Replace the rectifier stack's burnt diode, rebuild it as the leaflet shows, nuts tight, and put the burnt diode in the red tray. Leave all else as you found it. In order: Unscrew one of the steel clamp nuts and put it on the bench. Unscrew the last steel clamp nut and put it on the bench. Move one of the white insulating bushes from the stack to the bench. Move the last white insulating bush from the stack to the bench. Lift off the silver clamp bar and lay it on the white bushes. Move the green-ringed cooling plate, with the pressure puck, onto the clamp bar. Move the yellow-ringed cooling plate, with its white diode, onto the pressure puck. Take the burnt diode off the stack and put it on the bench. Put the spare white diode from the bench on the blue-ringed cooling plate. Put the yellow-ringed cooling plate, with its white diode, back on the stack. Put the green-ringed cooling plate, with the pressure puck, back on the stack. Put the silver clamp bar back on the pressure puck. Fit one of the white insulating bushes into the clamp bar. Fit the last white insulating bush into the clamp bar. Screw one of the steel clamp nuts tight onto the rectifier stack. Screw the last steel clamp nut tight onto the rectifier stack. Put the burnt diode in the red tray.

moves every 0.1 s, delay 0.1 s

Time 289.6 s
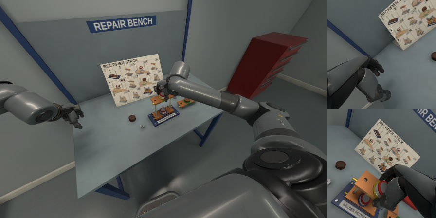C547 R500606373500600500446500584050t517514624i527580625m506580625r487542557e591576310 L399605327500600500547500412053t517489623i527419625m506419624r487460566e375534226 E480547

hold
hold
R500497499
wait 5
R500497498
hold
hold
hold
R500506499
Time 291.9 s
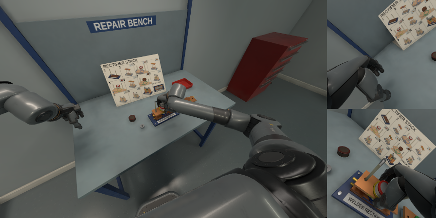C547 R499631373500600500445500584050t517514624i527580625m506580625r487542557e590586305 L399605327500600500547500412053t517489623i527419625m506419624r487460566e375534226 E480547

hold
R500500499t502517497i499492499m500492498
Rt501500500i500499500m500499500
Rt500499500i500501500m500501500
Rt500499500i500501500m500501500
R500499499t500499500i500502500m500502500
R501496499t500498500i500503500m500502500
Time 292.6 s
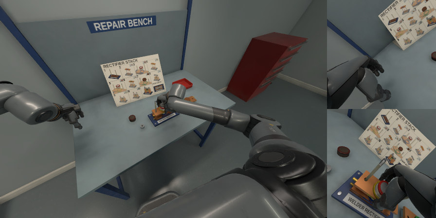C547 R499631373500600500446500584055t517511624i527582625m506582625r487542557e590586305 L399605327500600500547500412053t517489623i527419625m506419624r487460566e375534226 E480547

R501486500t500492500i501508500m500508500r500499504e503491504
R500474500t500494500i501506500m500506500r500498506
R500460499t500497500i500502500m500503500r500498506
R501452499t500501500i500498500m500499500r500499505
R500453499r500500504
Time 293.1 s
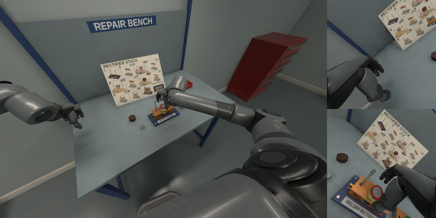C547 R500618373500600500446500584067t517505624i527588625m506589625r487540563e591581307 L399605327500600500547500412053t517489623i527419625m506419624r487460566e375534226 E480547

R500459500
R503471502
R509483505
R518493511
R528498517
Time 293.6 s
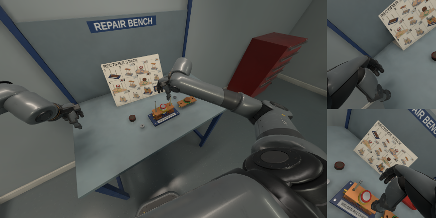C547 R502602375500600500446500584065t517506624i527587625m506588625r487540566e592574310 L399605327500600500547500412053t517489623i527419625m506419624r487460566e375534226 E480547

R538499522500501501500
R544500526
R547500528e516486489
R547500528
R545500527500501500500
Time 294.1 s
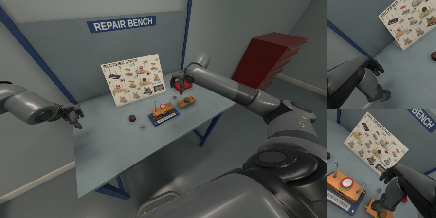C547 R524602388500600500446500584065t517506624i527587625m506587625r487540566e600569305 L399605327500600500547500412053t517489623i527419625m506419624r487460566e375534226 E480547

R543502526
R536508522501501500500
R527515516
R517526510
R509535506
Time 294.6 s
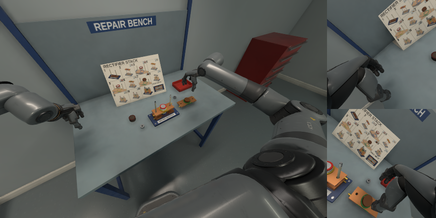C547 R543607399499600500447499585065t517506624i527587625m506587625r487540566e603567303 L399605327500600500547500412053t517489623i527419625m506419624r487460566e375534226 E480547

R504544503
R501547501
R500541500
R500529500
R500515500
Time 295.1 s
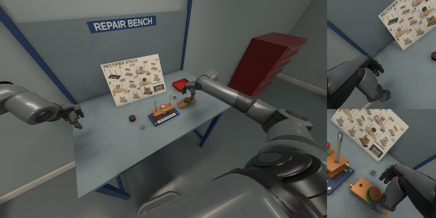C547 R544629400499600500447500585065t517506624i527587625m506587625r487540566e601575301 L399605327500600500547500412053t517489623i527419625m506419624r487460566e375534226 E480547

R500504500
hold
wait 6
R500500501
hold
hold
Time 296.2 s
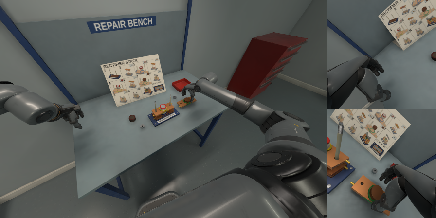C547 R544631401499600500447499585065t517506624i527587625m506587625r487540566e600577301 L399605327500600500547500412053t517489623i527419625m506419624r487460566e375534226 E480547

hold
R499509500500502500500t500501500i500497500m500497500
R499519500500503499500t500504500i500495500m500495500
R500523500i500495500m500495500
R500519501t500504500i500495500m500495500
R500512500t500503500i500495500m500495500
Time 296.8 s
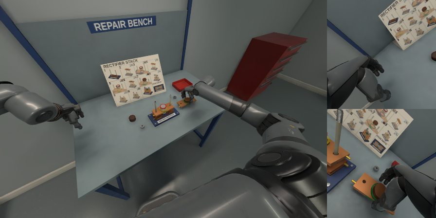C547 R544638401500600500449500586057t517509624i527582625m506583625r487540566e598581301 L399606327500600500547500412053t517489623i527419625m506419624r487460566e375534226 E480547

Rt500499500i500495500m500495500
Rt500500499i500499500m500499500
Rt501512499i500495499m500495498r500500499
Rt502525497i499490499m500490497r500500497
Rt502532494i499485498m500485496
Ri499485498r500500497
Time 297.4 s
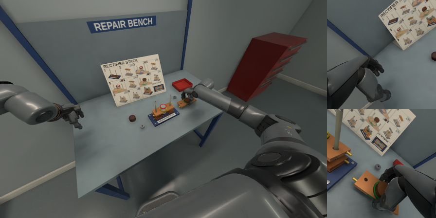C547 R544640401500600500449500586051t517511623i526579624m506579624r487540565e598581301 L399606327500600500547500412053t517489623i527419625m506419624r487460566e375534226 E480547

Rt503532493i499482497m500483496r500500497
Rr500500497
R500497500r500500497
R500493500
R500481500r500501497
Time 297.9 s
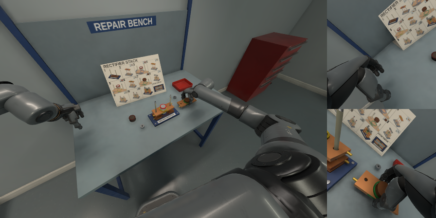C547 R544640400500600500449500586050t517512624i526579625m506579625r487540560e598581301 L399606327500600500547500412053t517489623i527419625m506419624r487460566e375534226 E480547

R499467499e507484502
R496453497e509478503
R492446494t503533493r500501499
R485444491
R478448487
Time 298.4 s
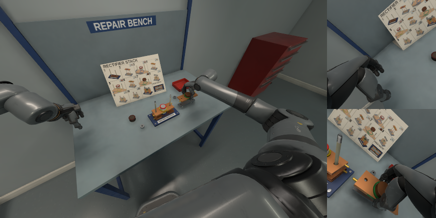C547 R543623399500600500450500586050t516512624i526578625m506578625r487542557e602574301 L399605327500600500547500412053t517489623i527419625m506419624r487460566e375534226 E480547

R470456481
R464464477500499500500
R457474474500498499500
R454483472500498499500
R454491472
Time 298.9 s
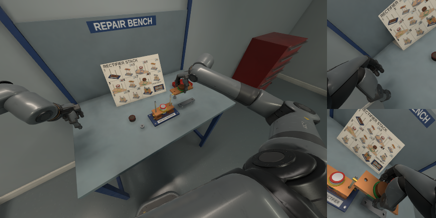C547 R526603390501600501449500586050t516512624i526578625m506578625r487542557e601569304 L399605327500600500547500412053t517489623i527419625m506419624r487460566e375534226 E480547

R456495473501498500500
R464497478
R475497483500499500500
R487498491
R496497497
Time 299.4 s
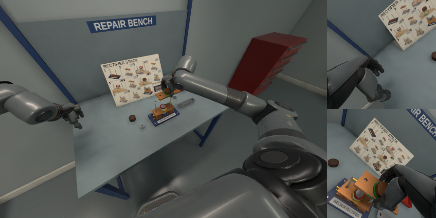C547 R506601377502600502447500585050t516512624i526578625m506578625r487542557e594573309 L399605327500600500547500412053t517489623i527419625m506419624r487460566e375534226 E480547

R500498499
hold
hold
hold
hold
R493500495
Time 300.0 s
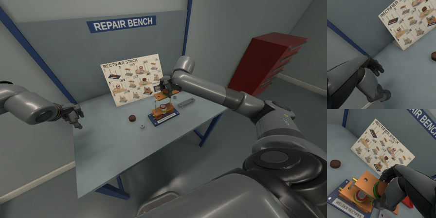C547 R504601376501600501446500584050t516512624i526578625m506578625r487542557e593573310 L399605327500600500547500412053t517489623i527419625m506419624r487460566e375534226 E480547

R487502491
R487505491
R491506494
R495504497
R499500499
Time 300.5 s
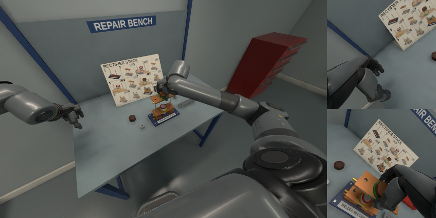C547 R500604373502600501446500584050t516512624i526578625m506578625r487542557e591576310 L399605327500600500547500412053t517489623i527419625m506419624r487460566e375534226 E480547

hold
hold
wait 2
R500498499
R500500499500501500500
R500502499
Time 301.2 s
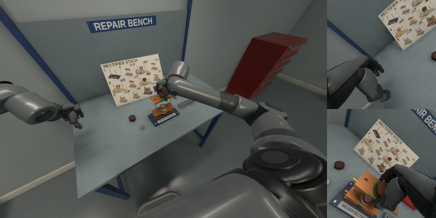C547 R499605373501600501446500584050t516512624i526578625m506578625r487542557e591576310 L399605327500600500547500412053t517489623i527419625m506419624r487460566e375534226 E480547

R500502499
R500501499
R500501499
R500501499t505533493r500501499
hold
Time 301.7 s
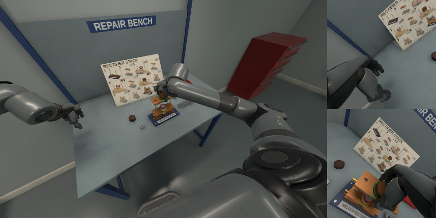C547 R499607373501600501447500585050t516512624i526578625m506578625r487542557e591577310 L399605327500600500547500412053t517489623i527419625m506419624r487460566e375534226 E480547

hold
hold
hold
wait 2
R500496498
hold
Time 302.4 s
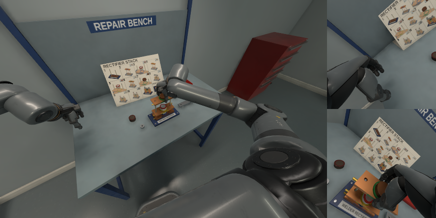C547 R499608373501600501447500585050t517512624i526578625m506578625r486543556e591577310 L399605327500600500547500412053t517489623i527419625m506419624r487460566e375534226 E480547

hold
hold
R501507499
R501517499
R500525499
R500528499
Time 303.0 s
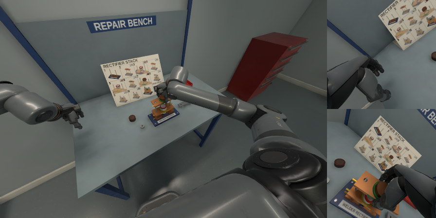C547 R499611373501600501447500585050t517512624i526578625m506578625r486543556e591579309 L399605327500600500547500412053t517489623i527419625m506419624r487460566e375534226 E480547

R501525499t503533493e501508495
R500518499e501505496
R500509499e501502498
hold
hold
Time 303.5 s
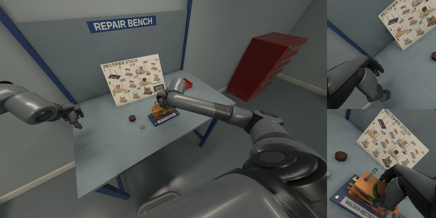C547 R499623373501600501447500585050t517512624i526578625m506578625r486543556e591583307 L399605327500600500547500412053t517489623i527419625m506419624r487460566e375534226 E480547

hold
R500500499t501517498i499491499m500492498
Rt500501500i500500501m500499500
Rt500499500i500501500m500501500
R501499499t500499500i500501500m500501500
Rt500498500i500502500m500502500
R500497499t500498500i500502500m500502500
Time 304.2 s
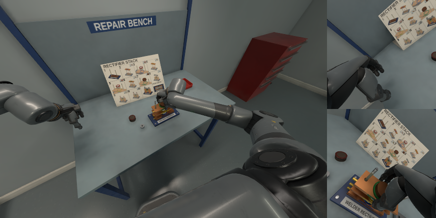C547 R499623373501600501447499585055t517510624i527581625m506581625r486543556e591583307 L399605327500600500547500412053t517489623i527419625m506419624r487460566e375534226 E480547

R500487499t500495500i501506500m500506500r500498504
R500475500t500498500m500504500r500497506
R500464500i500502500r500498508
R500460499t500501500
R501464500r500500504
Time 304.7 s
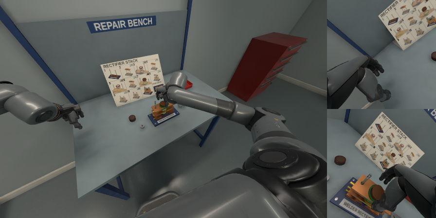C547 R499614373501600501447499585063t517506624i527586625m506586625r487540562e591579309 L399605327500600500547500412053t517489623i527419625m506419624r487460566e375534226 E480547

R503474501t500501500
R510485505r500500502
R517494510
R528498517
R537499522
